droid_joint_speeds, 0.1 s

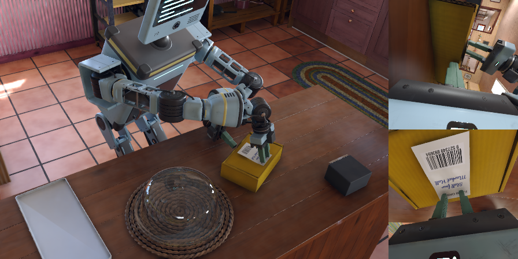R joints 126 -2 -100 49 93 -76 42, 668 14 85, 26 5 -97, -16 99 1, 28. L joints 93 21 -94 121 -11 -93 -1, 524 6 61, 96 -14 -25, 25 -4 97, 0. Torso joints 396. Base. Camera 1181 -1027 1104, -50 60 -63, 74 67 5

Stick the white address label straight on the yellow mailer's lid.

[0.00, 0.00, 0.00, 0.00, 0.00, 0.00, 0.00, 0.75, 0.00, 0.00, 0.00, 0.00, 0.00, 0.00, 0.00, 1.00, 0.000, 0.000, 0.000, 0.00]
